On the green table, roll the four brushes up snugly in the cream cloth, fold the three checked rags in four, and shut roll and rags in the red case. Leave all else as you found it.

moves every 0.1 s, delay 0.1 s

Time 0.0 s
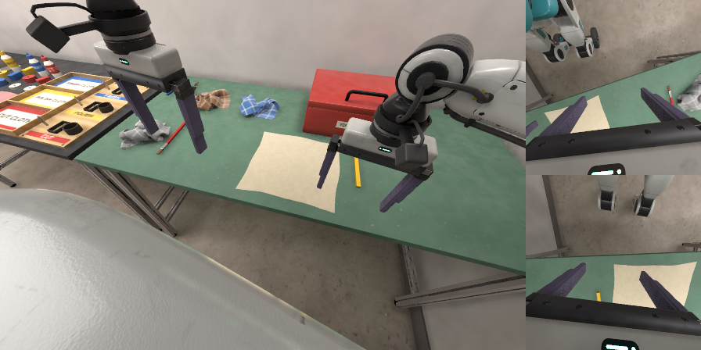C550 R551590309500600500411500545128e604531258 L453566330500600500410500545128e389495290 E527550

hold
E491499
E469498
E436495
E403493
E377491
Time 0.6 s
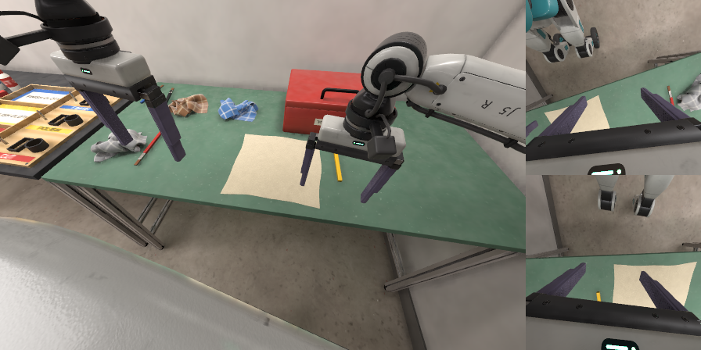C550 R537590316500600500404500530128e599531274 L438566321500600500404500529128e381496271 E517550

E362490
E360490
E372491
E395492
E429495
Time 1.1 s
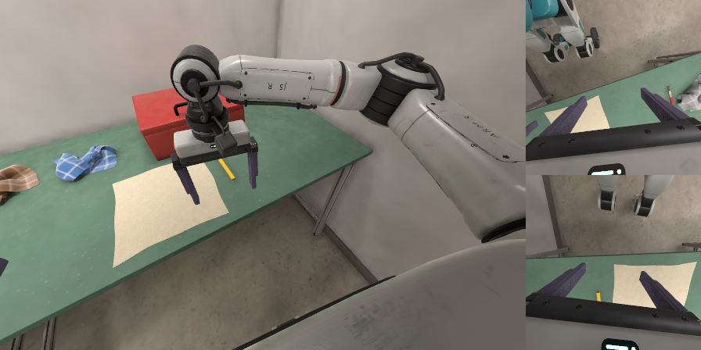C547 R472591319500600500409500459128e546532327 L394567257500600500409500459128e384496182 E476547

hold
hold
hold
hold
hold
hold
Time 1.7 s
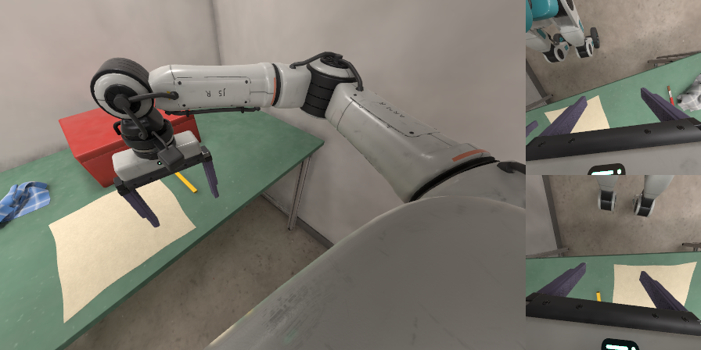C546 R456592312500600500418500443128e528532334 L391568236500600500418500443128e395497161 E466546

hold
E506500
E522501
E548502
E577504
E605506
E629508
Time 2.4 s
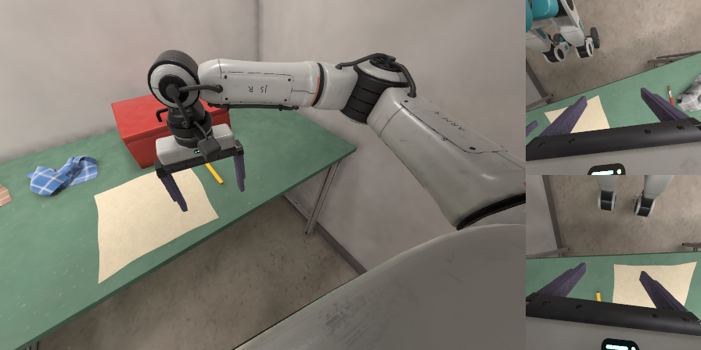C547 R476591320500600500407500463128e550532325 L395567261500600500407500463128e382497187 E479546

E648509
E661509
E666509
E664509
E654508
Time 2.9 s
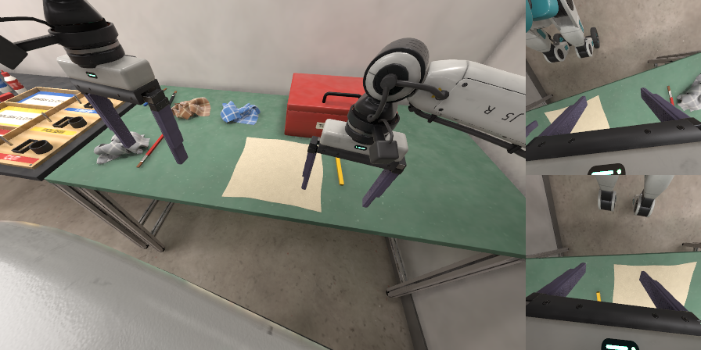C549 R550591310500600500410500544128e604531259 L452566329500600500410500544128e388496289 E526549

E638508
E616506
E589505
E559503
hold
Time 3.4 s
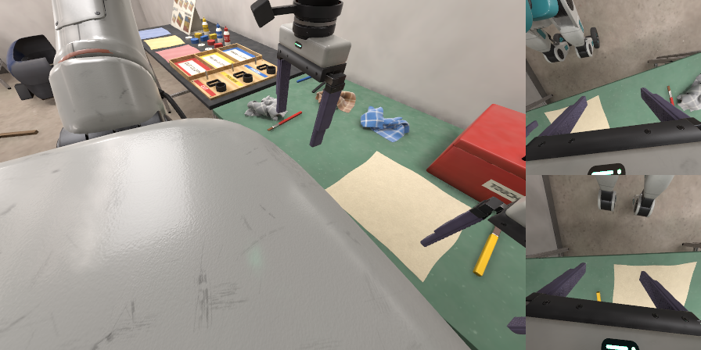C551 R588590263500600500457500590128e598530189 L524566339500600500457500590128e449495347 E565551

hold
hold
hold
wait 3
E492499
E469494
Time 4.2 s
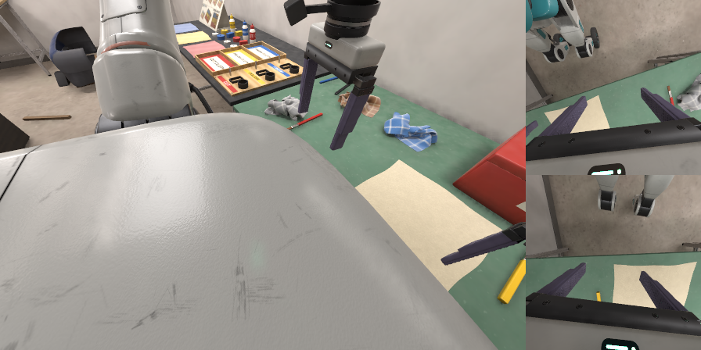C552 R590590256500600500464500593128e595530182 L531566337500600500463500593128e457495350 E569552

E437486
E404478
E380473
E369471
E374472
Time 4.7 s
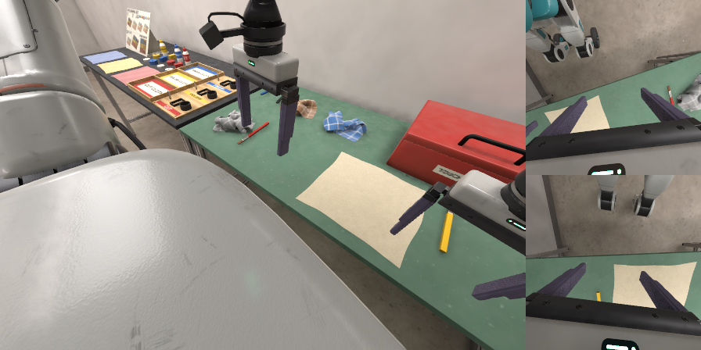C547 R576591285500600500433500575128e607532217 L493567340500600500433500574128e419496327 E548547

E394476
E427484
hold
hold
hold
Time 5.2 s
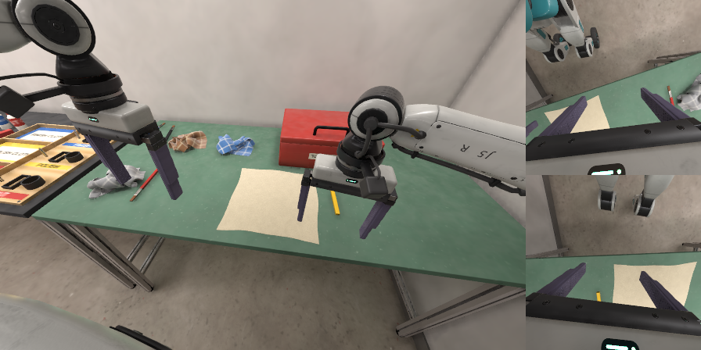C540 R538594314500600500405500531128e599534271 L439569320500600500405500531128e381499271 E518540

hold
hold
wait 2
B500500502
B500500507
B500500515
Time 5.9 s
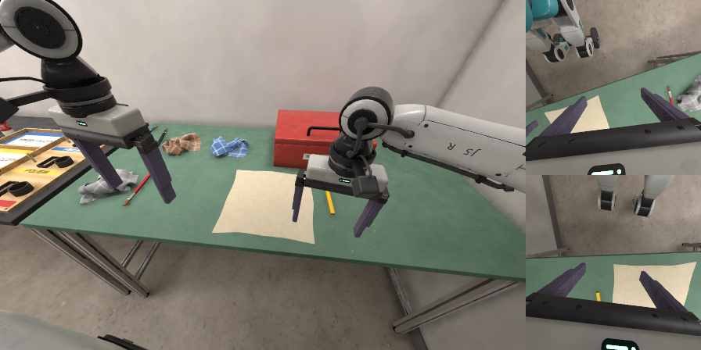C540 R537594315500600500404500529128e598534272 L437569319500600500404500529128e381499269 E517540

B500500524
R499500500 L499500500 B500500533
B500500540
B500500546
B500500553
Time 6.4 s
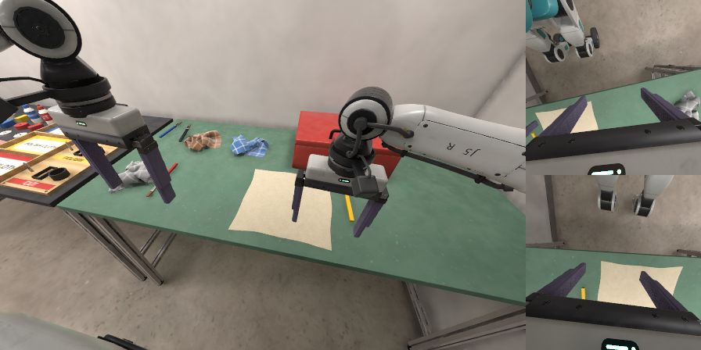C540 R537594315500600500404500529128e599534271 L437570319500600500404500529128e382499271 E517540

L500500499 B500500559
L499500499 B500500565
R499500500 B500500569
B500500573
B500500577
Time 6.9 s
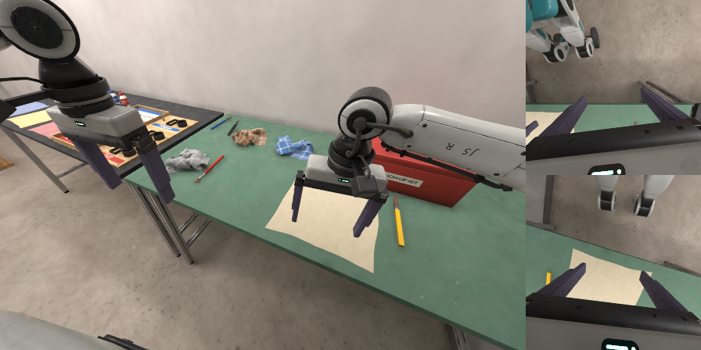C540 R536594315500600500404500529128e600534270 L437570318500600500404500529128e382499272 E517540

B500500580
B500500581
B500500581
B500500581
B500500580
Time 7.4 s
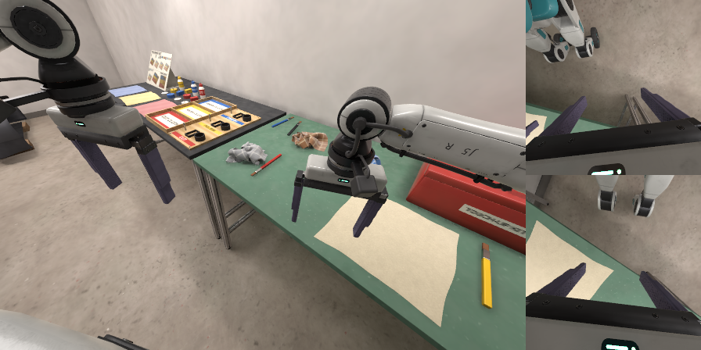C540 R536594315500600500404500529128e600534270 L437570318500600500404500529128e382499272 E517540

B500500579
B500500576
B500500572
B500500568
B500500564
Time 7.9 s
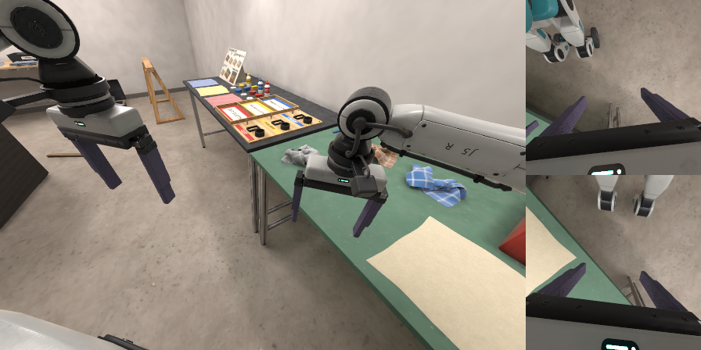C540 R536594315500600500404500529128e600534270 L437570318500600500404500529128e382499272 E517540

B500500558
B500500551
B500500545
R501500500 B500500538
B500500530
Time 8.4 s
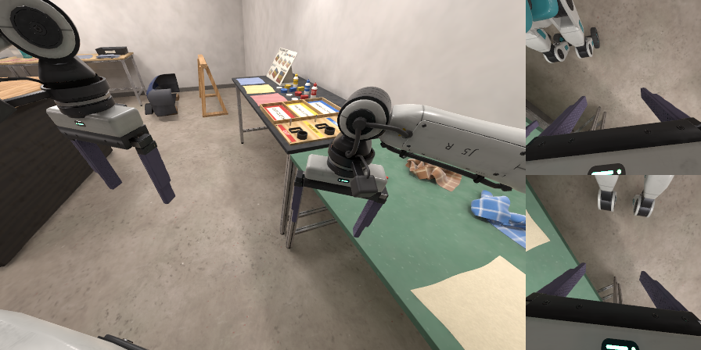C540 R536594315500600500404500529128e599534271 L437569318500600500404500529128e381499270 E517540

L501500500 B500500522
B500500514
R501500500 L501500501 B501500506
B507500501
B519500500
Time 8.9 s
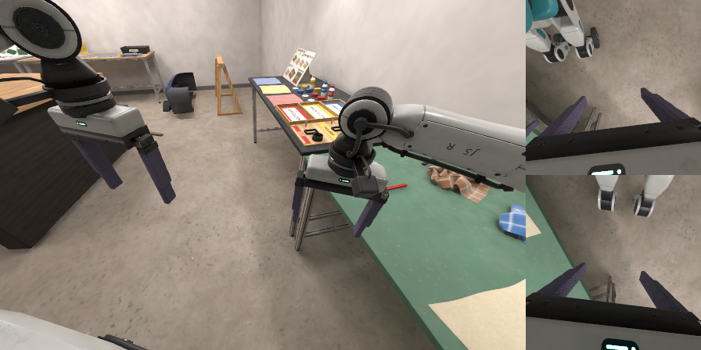C540 R537594315500600500404500529128e598534273 L437570319500600500404500529128e381499269 E517540

B534500500
B547500500
B555500500
B558500500
B557500500
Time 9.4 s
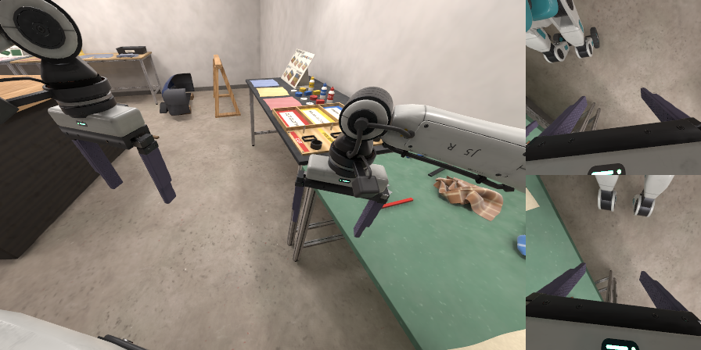C540 R537594315500600500404500529128e597534269 L437570319500600500404500529128e380499266 E517540

B552500500
B543500500
B531500500
B516500500
B504500498
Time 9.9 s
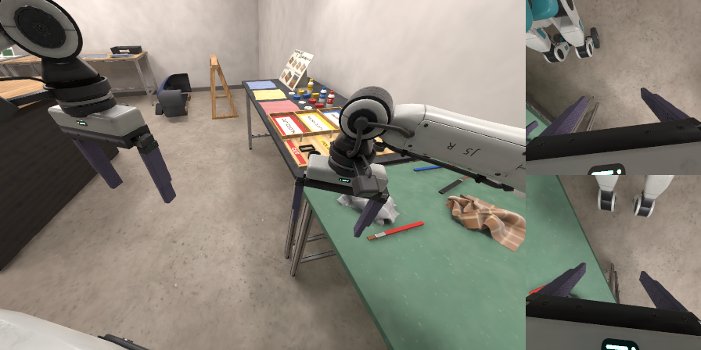C540 R537594315500600499404500529128e598534271 L437570318500600500404500529128e380499268 E517540

B501500492
B504500482
B508500473
B511500464
R501500499 L501500500 B513499456
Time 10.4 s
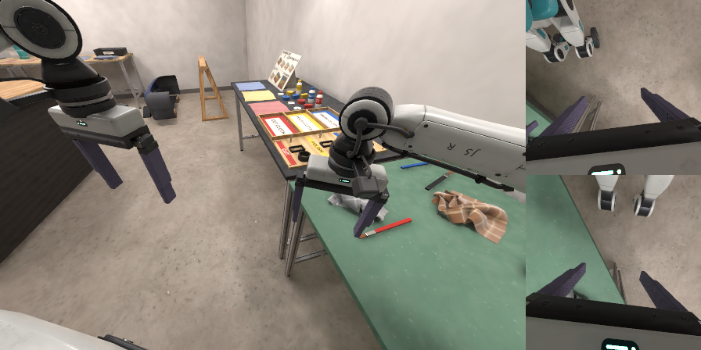C540 R537594315500600500404500529128e597534273 L437570319500600500404500529128e380499267 E517540

B515499448
B517499441
L501500501 B518499435
R500500500 B519499430
R501500500 B521499426
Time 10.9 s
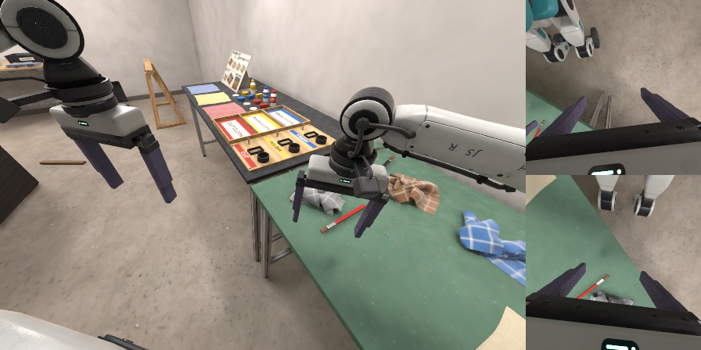C540 R537594315500600500404500529128e597534274 L438570319500600500404500529128e379498265 E517540

B522499423
B522498421
B522498420
B522498420
B522498421
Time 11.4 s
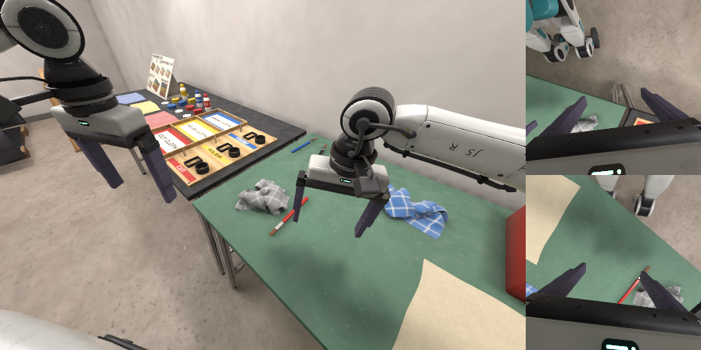C540 R537594315500600500404500529128e597534274 L438570319500600500404500529128e379498265 E517540

B522499423
B521499427
B519499432
B517499438
B515499444
